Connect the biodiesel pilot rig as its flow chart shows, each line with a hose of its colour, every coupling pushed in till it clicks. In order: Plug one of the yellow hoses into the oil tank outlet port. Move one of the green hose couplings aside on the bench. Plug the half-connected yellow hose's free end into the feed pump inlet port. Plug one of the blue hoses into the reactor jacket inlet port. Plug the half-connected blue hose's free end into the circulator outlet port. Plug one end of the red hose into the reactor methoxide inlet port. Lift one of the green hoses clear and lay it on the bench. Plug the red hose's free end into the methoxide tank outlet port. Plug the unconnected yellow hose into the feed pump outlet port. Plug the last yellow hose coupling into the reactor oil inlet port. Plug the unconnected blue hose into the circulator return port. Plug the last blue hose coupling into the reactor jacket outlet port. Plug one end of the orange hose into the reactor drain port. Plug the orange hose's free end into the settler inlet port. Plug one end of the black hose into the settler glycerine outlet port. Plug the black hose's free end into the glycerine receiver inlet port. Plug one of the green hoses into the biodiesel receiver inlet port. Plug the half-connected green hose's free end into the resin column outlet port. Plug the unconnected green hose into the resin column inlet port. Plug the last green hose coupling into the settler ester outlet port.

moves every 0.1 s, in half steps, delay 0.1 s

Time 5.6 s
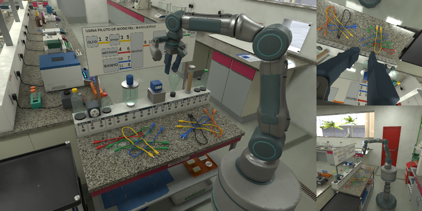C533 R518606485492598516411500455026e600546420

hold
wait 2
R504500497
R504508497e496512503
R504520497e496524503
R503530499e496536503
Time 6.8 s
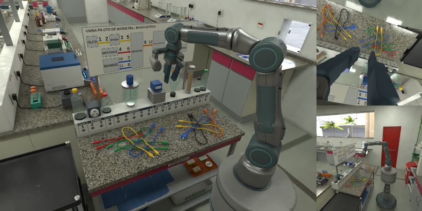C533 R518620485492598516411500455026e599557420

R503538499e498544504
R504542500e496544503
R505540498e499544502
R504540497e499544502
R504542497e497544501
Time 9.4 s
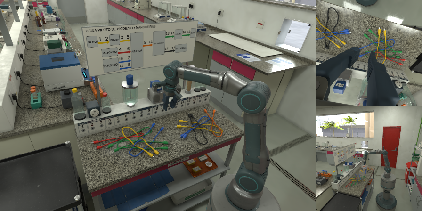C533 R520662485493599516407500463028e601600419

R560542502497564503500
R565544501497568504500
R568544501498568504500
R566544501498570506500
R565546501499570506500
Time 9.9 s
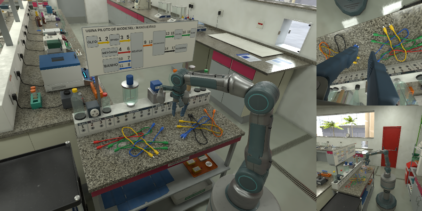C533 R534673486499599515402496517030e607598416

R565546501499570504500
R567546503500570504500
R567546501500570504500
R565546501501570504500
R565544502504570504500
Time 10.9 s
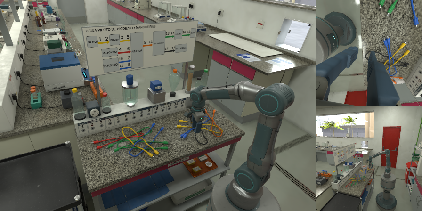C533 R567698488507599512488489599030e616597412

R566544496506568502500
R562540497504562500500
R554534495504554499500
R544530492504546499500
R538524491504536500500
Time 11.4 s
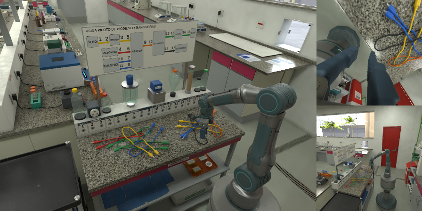C533 R583710488512599510544485589030e617597412

R528516493503526501500
R522508493502518499500
R510504497
hold
R502498499500500500500
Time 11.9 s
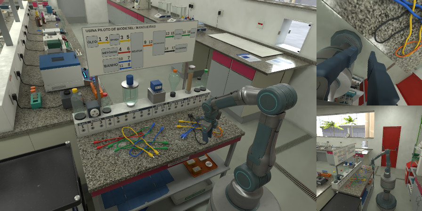C533 R589714486514599509562484577030e617597412

hold
hold
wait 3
R499498498
R498500497
hold
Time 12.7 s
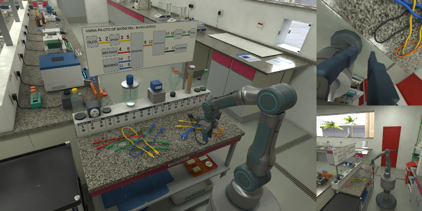C533 R589714486515599509562484577030e617597412

hold
hold
B500503500
B502510500
B504521500
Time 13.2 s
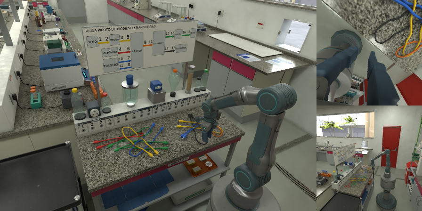C533 R588714486514599509562484577030e617597412

B505532500
R496498498 B507543500
B508552500
B510559500
B510565500
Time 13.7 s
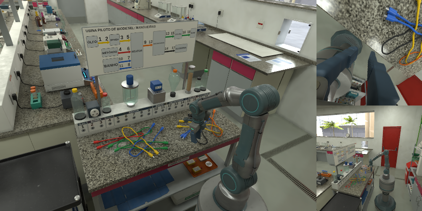C533 R568714482514599509562484577030e599597409

B511568500
B511570500
B511569500
B510566500
B510561500
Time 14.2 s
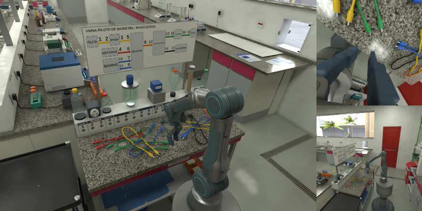C533 R533714476515599509562484577030e565597403

B509555500
B508547500
B506537500
B504525500
B502514500
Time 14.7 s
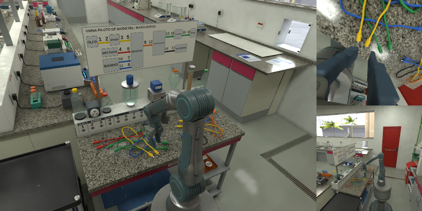C533 R508714471515598509562483577030e538597398

hold
hold
hold
R504514505501500502496 B500500500
R507532509504500505500
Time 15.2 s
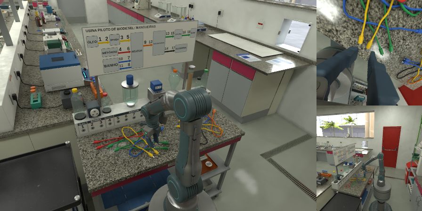C533 R506714471514599509562484577030e534597397

R512550516505502506500
R513560520506502508500
R513562520507502509500
R511556517508500507500
R508548509507500505500
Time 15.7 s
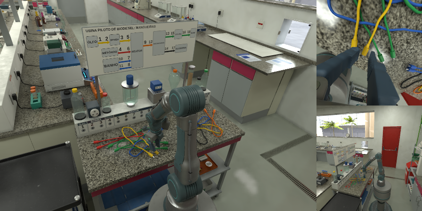C533 R509729476509599513564484575026e531598406

R505542506
R504536502
R502530499501500502500
R499524498
R500516497
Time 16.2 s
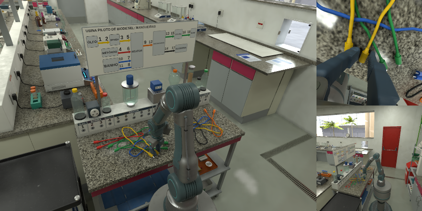C533 R510739478507599515565484574026e528600414

R502508499
hold
hold
R502502499502500499474
hold
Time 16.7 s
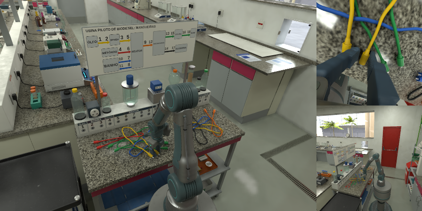C533 R510741478506599515565484575026e527601416

hold
hold
hold
hold
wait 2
R503480500
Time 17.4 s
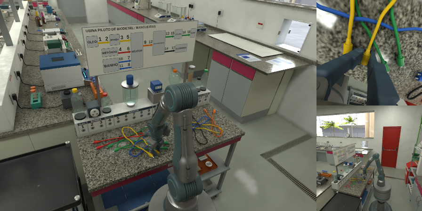C533 R510741477507598516565483574016e527601416

R503458500
R502438499
R500430500500498500500
R498426507499496498500
R497428510499492498500
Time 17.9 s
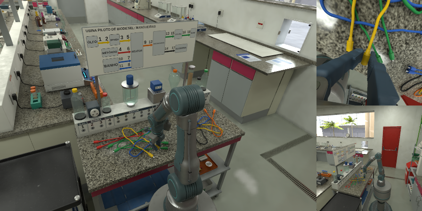C533 R510728478507598516564483575016e531598407

R495430517498488497500
R494428522498484497500
R492422533496476495500
R491412540497470495500
R488398549496464493500
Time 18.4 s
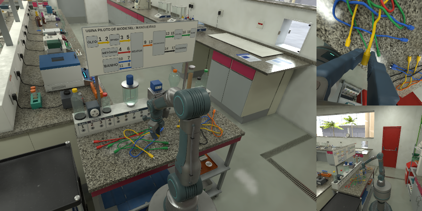C533 R508709484507599515551484584016e534597400

R487386557495460491500
R485382559498458490500
R485380560499458490500
R485380560499458490500
R485380560500458490500
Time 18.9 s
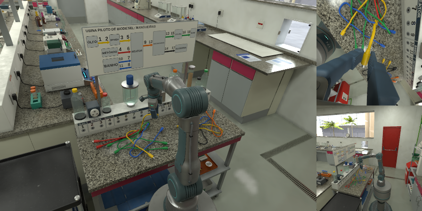C533 R505680499510598515516484597016e533597403

R484378556501458488500
R486376553501458484500
R486374545505460478500
R485372541507460473500
R485366534512462468500
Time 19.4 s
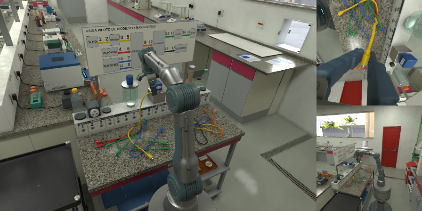C533 R501648512518596521477484596016e528600413

R486364529516464465500
R485362525519466462500
R484362522522466462500
R485360522527466464500
R485360522529466466500
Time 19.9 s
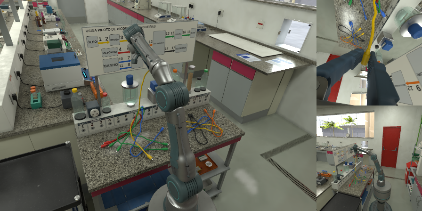C533 R497614519536583543442484580016e519603421

R484358521533466467500
R482360521535464469500
R476368514534462474500
R470384503530460482500
R465414486523458489500
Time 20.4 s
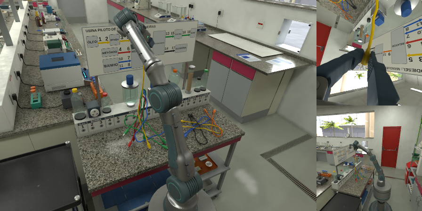C533 R491580524536557574417484553016e513605422

R459444470512456495500
R450482450498454501500
R441514433489452505500
R434548419479452507500
R427570411470456506500
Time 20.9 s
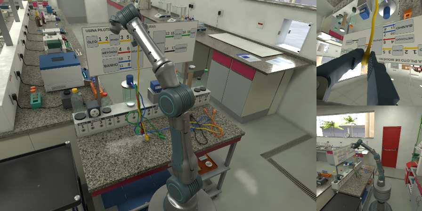C533 R478573513505554584403485516016e522599407

R425586412464464505500
R425596420462474502500
R428604428462482500500
R431608433462488500500
R433610434462492501500
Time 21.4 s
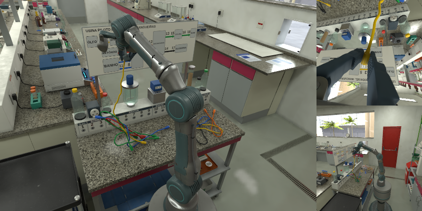C533 R459596494485575564401484496016e528597399

R435610433462494500500
R436610434462494499500
R437610435462496499500
R437612439464496498500
R440614442468496500500
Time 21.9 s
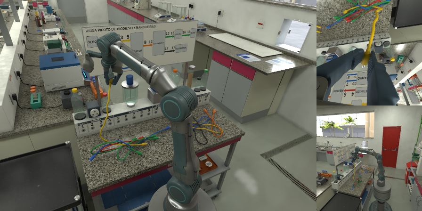C533 R442624478484591537401484496016e524598400

R442614446470496500500
R449608451472496500500
R467570469
R490528488492500502500
hold
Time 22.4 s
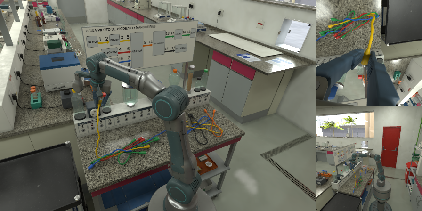C533 R429648468484597518401484496016e517600404

hold
R502498498
hold
R490524490496498500500
R471568477488498500500
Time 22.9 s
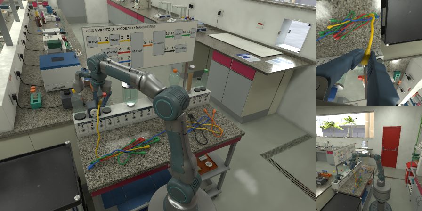C533 R429648468483597517401483496016e518600404

R455608472484496499500
R449622474484496499500
R451620482486494497500
R450616495488490497500
R449614517490484495500
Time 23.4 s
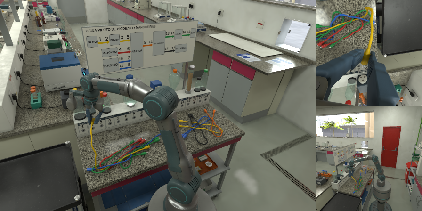C533 R417676462485599505401485494016e508603408

R449612536495480493500
R449606552499478492500
R449600563503476492500
R451596572508472491500
R451594574508472492500
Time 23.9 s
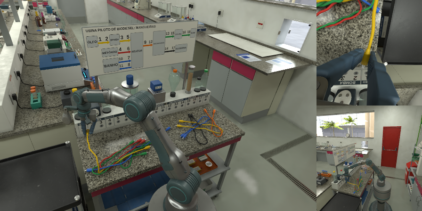C533 R403705474492600499403492475016e487617423

R453586572508474494500
R458576570506480494500
R466560564506486496500
R473548556504492500500
R480532543504496502500
